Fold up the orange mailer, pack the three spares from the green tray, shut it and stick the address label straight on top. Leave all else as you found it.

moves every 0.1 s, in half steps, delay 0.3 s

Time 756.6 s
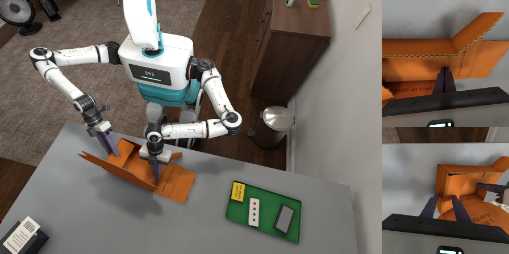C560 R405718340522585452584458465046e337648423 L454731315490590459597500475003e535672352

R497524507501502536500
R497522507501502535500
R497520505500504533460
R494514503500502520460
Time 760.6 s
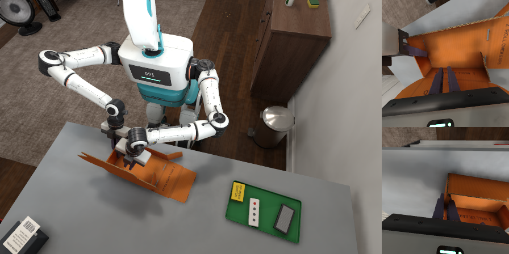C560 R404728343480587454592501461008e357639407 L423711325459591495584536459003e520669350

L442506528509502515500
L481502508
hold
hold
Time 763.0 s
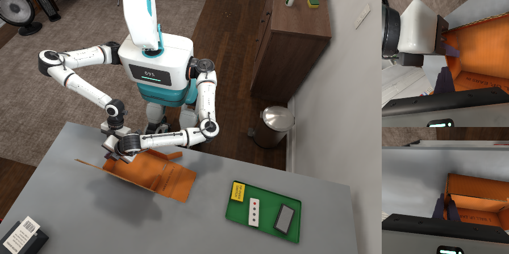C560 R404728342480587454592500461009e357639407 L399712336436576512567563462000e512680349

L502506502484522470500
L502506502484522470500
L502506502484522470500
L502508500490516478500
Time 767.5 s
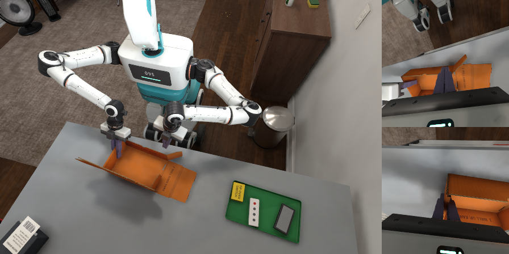C560 R404728342481587454592500462009e357639407 L468709347475597495589521460000e556667362

L517568470
L521538443
L516514428e500500498
L510504425e488496488
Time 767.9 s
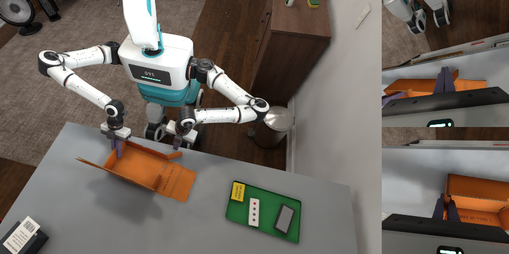C560 R404728342481587454592500462009e357639407 L477727350476597495591521463000e565675369

L490500427e468498474
L473500432
L452500444504500497500
L439500459507502497500
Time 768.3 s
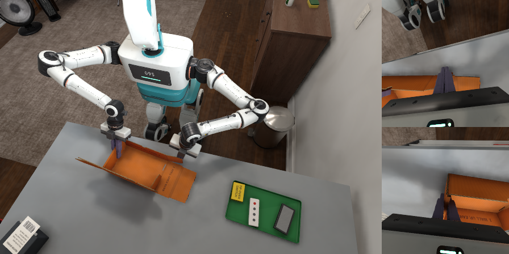C560 R404728342481587454592500462009e357639407 L480732336476597496590521463000e565676368

L429500479509502496500
L426500498511502494500
L430500520511502494500
L436500537509502496500
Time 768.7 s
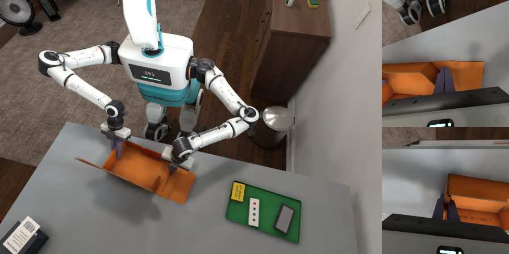C560 R403728342480587455592500460009e357639407 L471732323477597500590521463000e552676359

L451500554506502499500e472496491
L465500562e491494498
L482500542
L494494513
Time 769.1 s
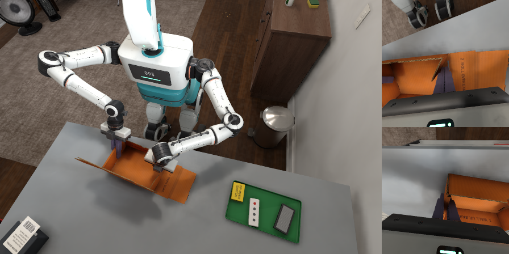C560 R403728342481587454592500462009e357639407 L456732327482598509591520463000e536676352

L500456492
L504416479500500502500
L512404469500498508500
L527416460498498513500
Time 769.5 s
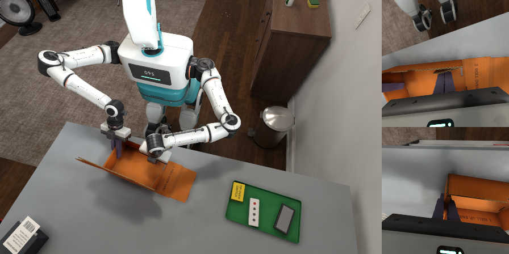C560 R404728342481587454593500462009e357639407 L451731335482598509591520463000e534675352

R500502500 L554448451497496517500
L575482445498496519500
L584502441498496519500e573514531
L587510442497496517500e570514535
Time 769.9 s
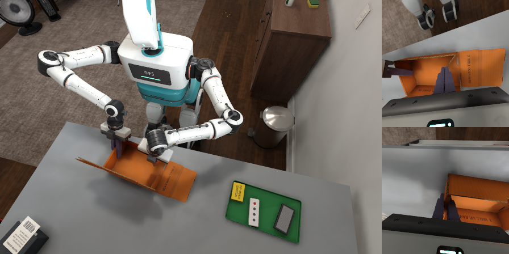C560 R404728342481587454593500462009e357639407 L454713329477597509590525463000e536669353

L587514446497496517500
L588518448497496517500
L589524452497496517500
L589528456497496517500
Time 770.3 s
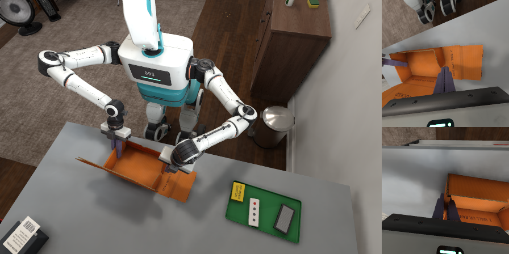C560 R404728342481587454592500462009e357639407 L472711317463593506586537466000e551671359

L590530460497496517500
L585528463497496515500e529508525
L550518476498498509500
L517508491
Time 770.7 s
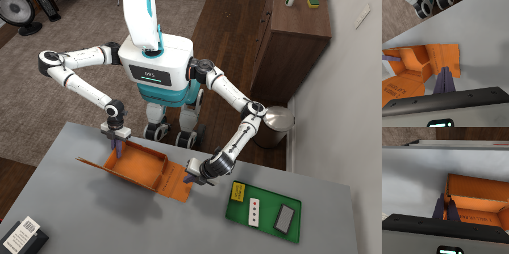C560 R404728342481587454592500462009e357640408 L491716307451587503582548467000e562676366

hold
L498500500
R498502500500500498500 L498502502
R498498500498500488500 L496520503
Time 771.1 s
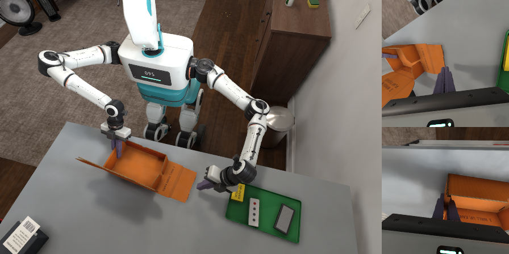C560 R404728342481587454592500462009e357639407 L503720301444583501578553468000e566678370

R496496501492500479500 L494538503
R496492501491500475500 L494546503
R496490501489500476500 L491542506
R498492500493500485500 L465526517500498502500
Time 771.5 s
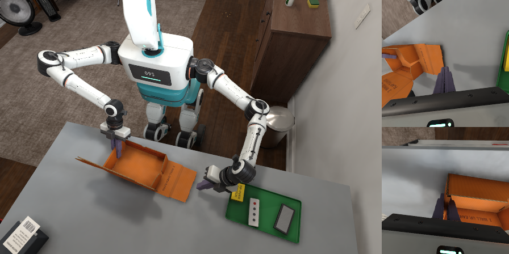C560 R403728342484587453592496462009e355640409 L503721302444583501579553468000e566678370

L436508527
L423500531501500504500
L419498532
L419496534501500504500e488500488
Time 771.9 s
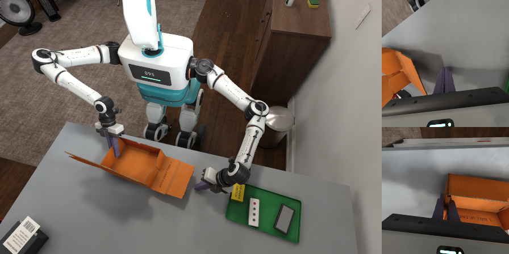C560 R403727342498585448591480463009e345643416 L499730304444583501578553468000e567681371

R500500500500500500500 L426492531501500504540e488496488
R502504500504500509500 L459474518503500506540
R506506497508500521500 L491456504503500507540
R508508498511500526500 L496446501501500506540
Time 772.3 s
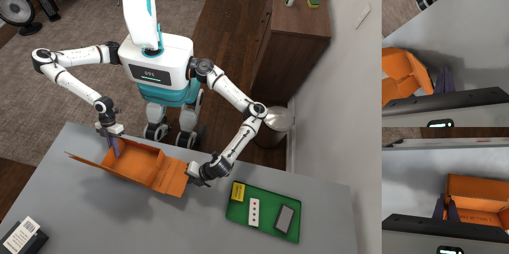C560 R403727342498585448591480463009e345643416 L481730311442582501577555469000e565682370

R504508499509500527500 L485446507500500502540
R500504500505500517500 L466456515500502500536
L452466517
L447480522
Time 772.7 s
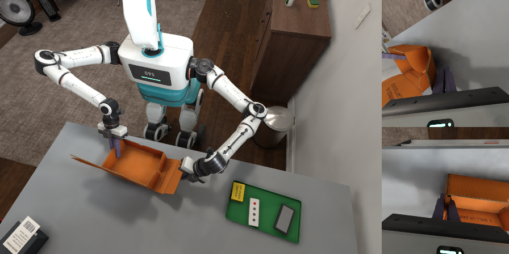C560 R404728342488587452592492462009e352641410 L476721313439579502575559470014e564681368

L447490522
L468496514
hold
hold
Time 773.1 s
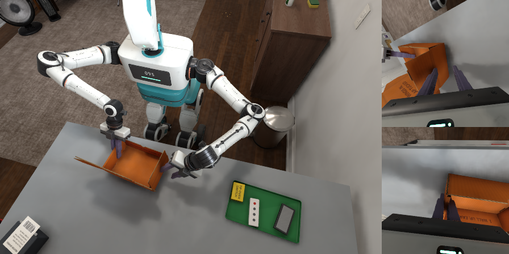C560 R404728342483587453592497462009e355640408 L467714317439579503575558469050e561679365

hold
hold
hold
hold
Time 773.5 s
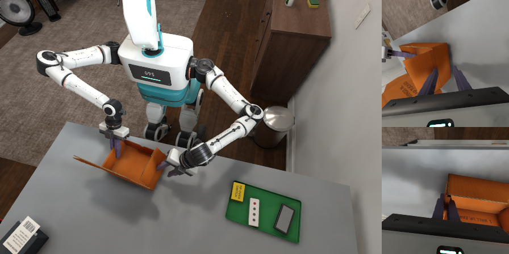C560 R403728342483587453592497462009e354640409 L464714317440580502576558469048e560679364

hold
hold
hold
L461504508499500504500
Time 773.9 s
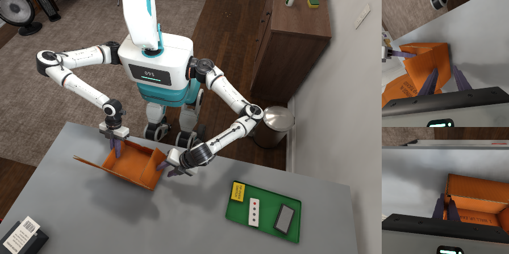C560 R403728342483587453592497462009e354640409 L464714317440580502576558469048e559679364

L436510508494500503500e479502486
L438516514489500496500e477496484
L449522518484500489500e477494484
L481532506477494478496e481488487
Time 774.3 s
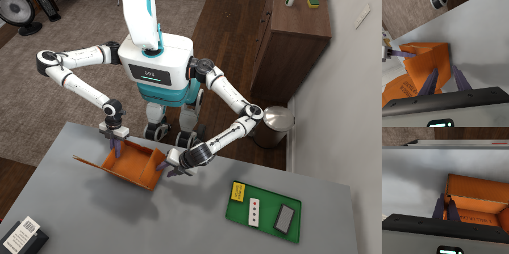C560 R402728342482587453592498461009e354640409 L463714317440580500576557470047e559679364

L496530503475494474494
L501526504474494472500
L500528508475496474497
L500532508475496474500
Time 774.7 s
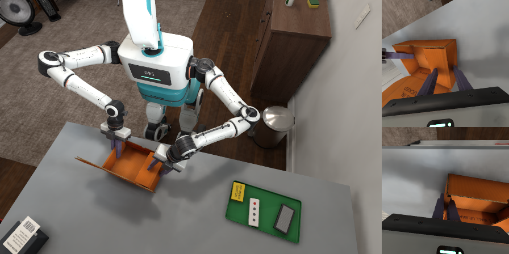C560 R403728342480587455592501461009e357639407 L454718319447584489581547465050e554677361

L500532510477498474497
L502532510477498474500
L502530510477498476490
R504502499 L503522506487500486490
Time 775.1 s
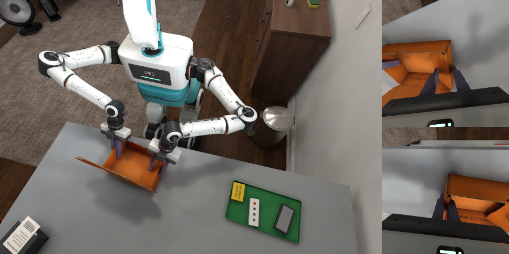C560 R403728342480587455592501461009e357639407 L455721319465588468590521461043e550674358

L501516506499502496490
L507514503504502499490
L504514501504502499490
L504514501504502499490
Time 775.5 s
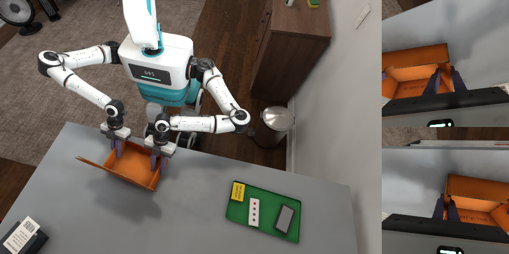C560 R403728342480587454592501461009e357639407 L456725320480586453592500461033e544673355

L502514502504502497490
L501514504502502498490
L501514504502502498490
L501514504504502497490
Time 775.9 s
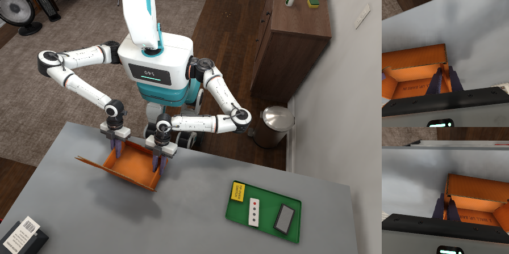C560 R403728342480587455592501461009e357639407 L457725320479586453592501461022e545673356

hold
hold
hold
hold
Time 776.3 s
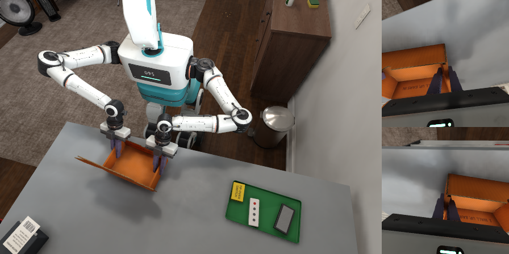C560 R403728342480587455592501461009e357639407 L457725320479586453592501461020e546673356

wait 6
L501510504
L501504504
L499498504
L498494502
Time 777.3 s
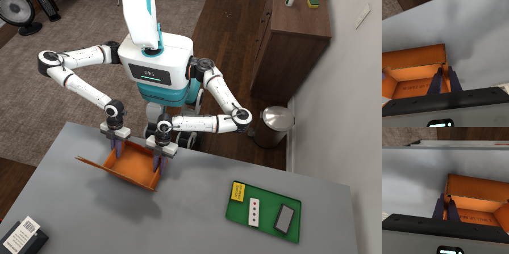C560 R403728342480587455592501461009e357639407 L457725320479586453592501461020e546673356

L496494503502502498491
L494498503500502498492
L495500505500502500492
hold
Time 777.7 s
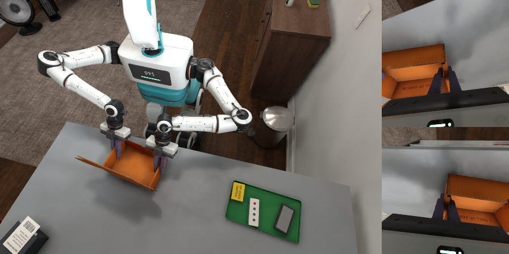C560 R403728342481587454592500462009e356639407 L457724320480586454592500461017e545673356

hold
L494500503502504500492
L493502503502504500493
L493502505500502500494
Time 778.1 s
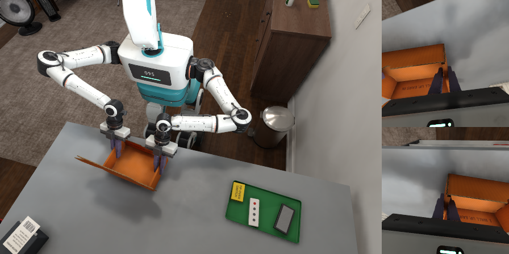C560 R403728342481587454592499462009e356639408 L458724320481586453592500462015e545672356

L491500506500502502494e500494500
L491500506500504502495
L491500504500504502495
hold
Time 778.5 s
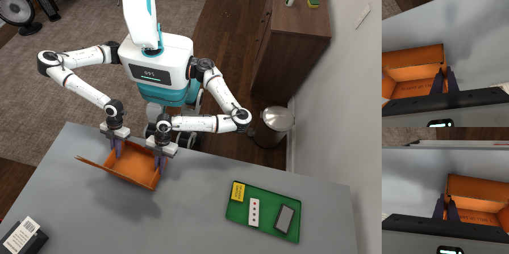C560 R403728342481587454592500462009e356639408 L458724320481586453592499462011e545672356

hold
hold
hold
hold
R509502496502500500531
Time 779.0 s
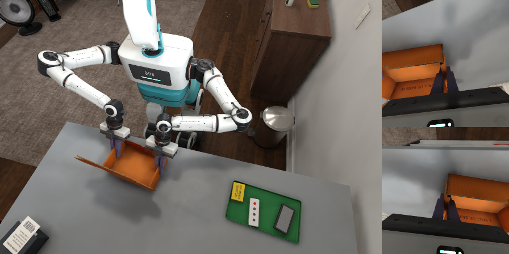C560 R403728342481587454592500462009e356640408 L458724320481586453592499461009e545671356

hold
hold
R506502497500500500500
hold
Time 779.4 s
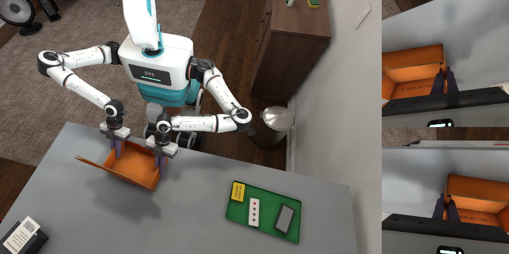C560 R403728342481587454592500461009e356640408 L458724319482587453592499461009e545671356

L502500500
R501478504502498498500
R504436511503494495500
R518412509507486493500e485464538
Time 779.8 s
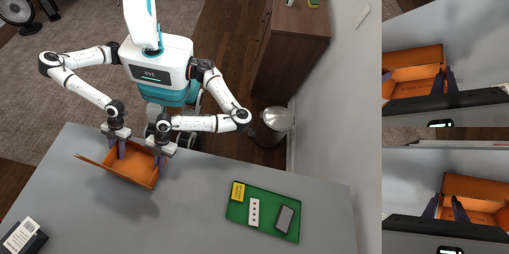C560 R404729342481587454592500462040e357640407 L457724320480586454592500460009e545672356

R536414495510478488500
R552434474513472483483
R576456451512470479500
R595476435510466476464 L485504509498504492495
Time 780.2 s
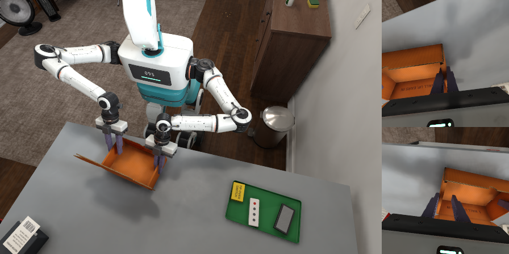C560 R406715343488589457595498468041e354635412 L457724320479586454592501460009e545672356

R615484429507462472500 L472498514499508494494
R637488431508460468460 L457494521498510498493
R492506514498506500460 L494500501500502502491
R470514545493516503460 L486498501500504502490
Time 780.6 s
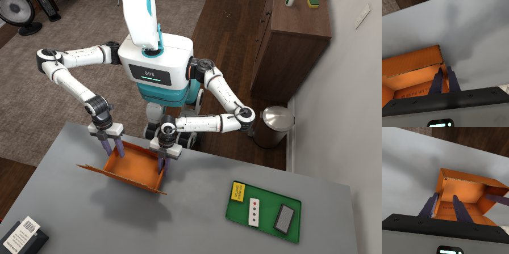C560 R412707334501594467598493483049e356638409 L463725317483587454594500465017e549672358

R492510522495502493460 L487498505499504496492
R503508495500498492477 L496502499499502496491
L502502500500500498491
L502498502500500498482
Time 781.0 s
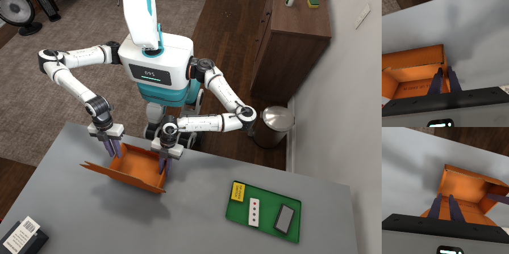C560 R412706334499594467598495482022e359637407 L463724318482587454594501466018e550673358

L500500500
hold
hold
hold
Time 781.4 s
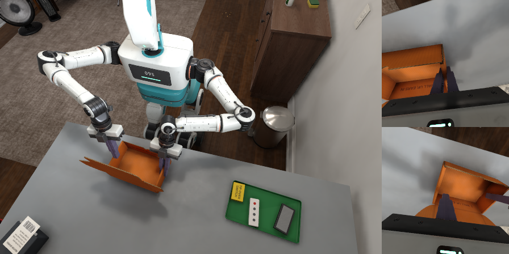C560 R412707334501594467598493483000e357639407 L463725318483587454594500466010e549672358

hold
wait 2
R539500480502494487500
R578498460506490476500
R592498451507490472500
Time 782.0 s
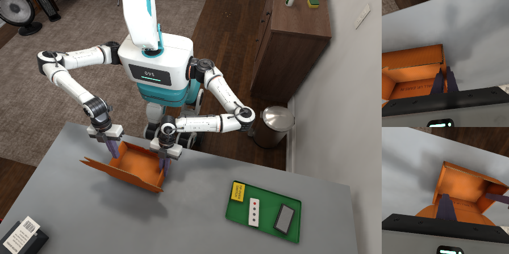C560 R412707334501594467598493483000e357639407 L463725317483587454594500465009e549672358

R592494451504490471500e545532459
R593496453504490471500e549534460
R594500457504490471500e550540462
R594508461503490473500
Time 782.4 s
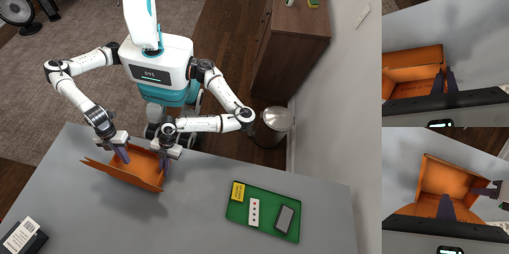C560 R428707325519594472597477488000e363644401 L463725317483587454594500465009e549672358

R593512464502492477500
R591514464502496487500
R583516468
R551510480
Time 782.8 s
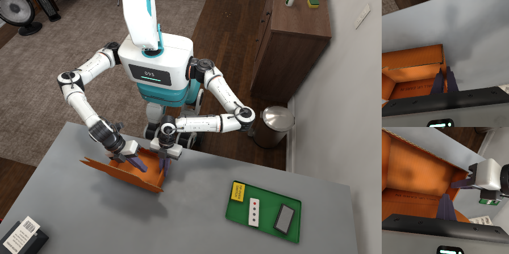C560 R449707316540589477590458494000e374652392 L463725317483587454594500465009e549672358

hold
R497500496498500498500
hold
hold
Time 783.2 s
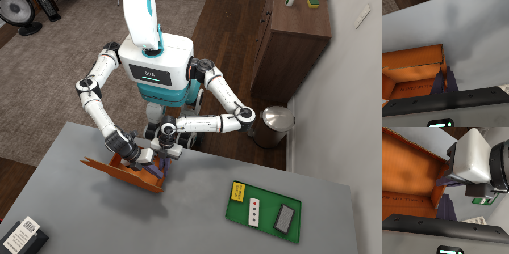C560 R463710311543588479589455495000e391658387 L463725317483587454594500465009e549672358

hold
hold
R498498502
hold
hold
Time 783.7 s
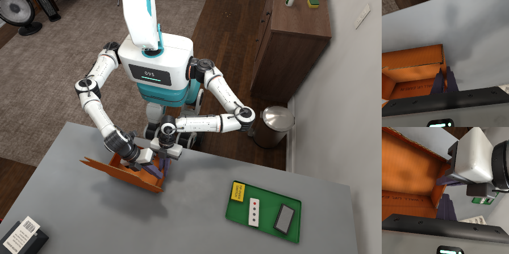C560 R463710311544587478589454495000e391658387 L463725317483587454594500466009e549672358

hold
R500504500 L500500500500500500508
R500508500
R500510500 L500506500
R500510498 L500510500
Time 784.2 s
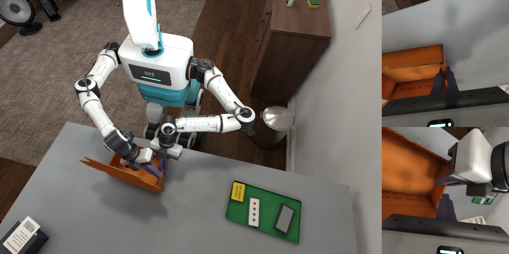C560 R462710311544587478589454495000e390658387 L463725317483587454594500466009e549672358

R500514498
R500520500
R500524500
R498532500502500502500
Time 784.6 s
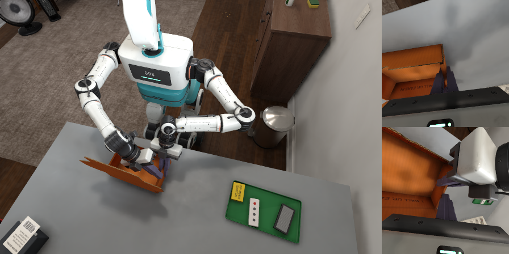C560 R462712311544587478589454495000e390659387 L463725317483587453594500466009e549673358

R498540500
R498546500 L502510500500500500508
R500546500
R500546502
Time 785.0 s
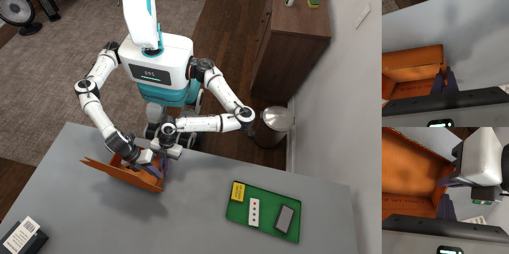C560 R462713311545587477588453496000e389660387 L463725317483587453594500466010e549673358

hold
hold
hold
hold
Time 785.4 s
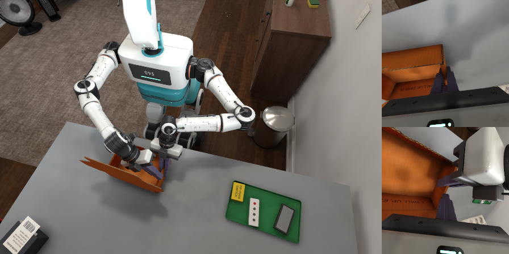C560 R462713311546586477588452496000e388661387 L463725317483586453594500466010e549673358

R500526502 L500508502502500498490
R500508502
R502488502 L502508502502500500500
R497470505
R465466517
R425474533500502502500e415470523 L498508502
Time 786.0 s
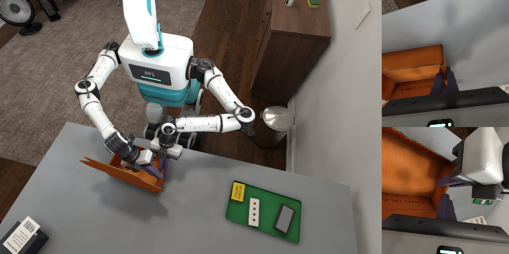C560 R462713311545587478588453495000e389660387 L463725317483586453594500465010e549673358

R408482540500506502500e399468534 L482506510502498498500
R409486544499512506500 L463504519502496500500
R407492547500516508500 L454504523502496500500
R408498549500518508500 L456502523502498500531
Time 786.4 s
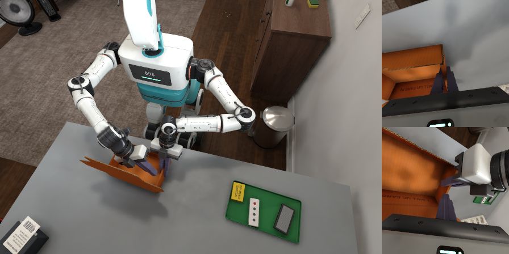C560 R454707315543588478589455495000e381655390 L463725317483586453594500465009e549673358

R410502550500520508500 L472502514
R412502552500520510500
R413502554500518510500
R410502552502518510511e445482562 L500500500500500500500
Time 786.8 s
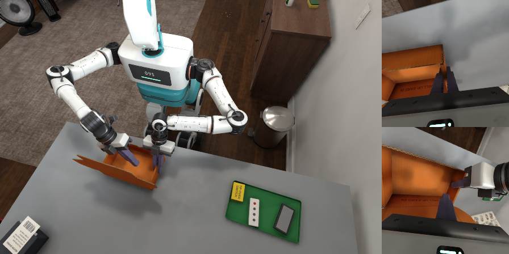C560 R434705325536589472590459485000e360649400 L455725322485587453595499468009e540673354

R409500544503512506500e447492561 L498500500
R413498535504508499515e448506559 L498492500
R431500524506512489500 L500458500
R454500517511520482505 L504418497
